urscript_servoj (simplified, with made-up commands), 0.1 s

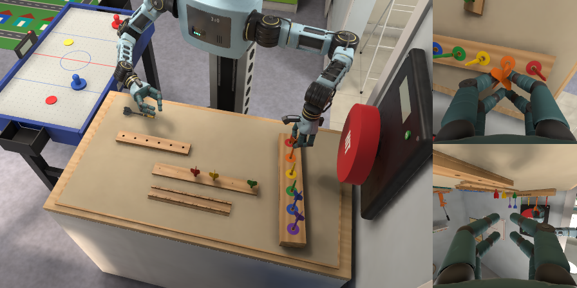R joints 8 45 -25 117 -76 38 30, 451 -52 121, 33 92 -18, -94 34 0, 15, tips 18 -16 131, 19 16 131, -19 16 131, -19 -16 131. L joints 93 105 -86 110 92 -88 37, 362 505 145, 15 -2 -99, -84 -53 -11, 0, tips 19 5 129, 19 -10 131, -19 -4 130, -19 5 130. Torso joints 640. Base. Camera 1136 592 1142, -51 -28 -81, -48 88 0
right: servoj([0.1382, 0.7886, -0.4444, 2.0461, -1.3235, 0.6717, 0.5265])
right: rq_move(220)
right: set_thumb([0.018, -0.016, 0.131])
right: set_index([0.019, 0.016, 0.131])
right: set_middle([-0.019, 0.016, 0.131])
right: set_ring([-0.019, -0.016, 0.131])
left: servoj([1.6155, 1.8305, -1.5046, 1.9148, 1.6049, -1.5300, 0.6451])
left: rq_move(255)
left: set_thumb([0.019, 0.005, 0.129])
left: set_index([0.019, -0.010, 0.131])
left: set_middle([-0.019, -0.004, 0.130])
left: set_ring([-0.019, 0.005, 0.130])
set_torso([0.640])
set_base([0.000, 0.000, 0.0000])

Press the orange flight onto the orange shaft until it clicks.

right: servoj([0.1449, 0.7879, -0.4484, 2.0454, -1.3284, 0.6714, 0.5342])
right: set_middle([-0.019, 0.016, 0.132])
left: servoj([1.5992, 1.7508, -1.5133, 1.7725, 1.6777, -1.5576, -0.0519])
left: set_thumb([0.018, -0.026, 0.106])
left: set_index([0.019, 0.036, 0.089])
left: set_middle([-0.019, 0.038, 0.087])
left: set_ring([-0.019, -0.036, 0.090])
set_base([0.000, 0.000, 0.0005])
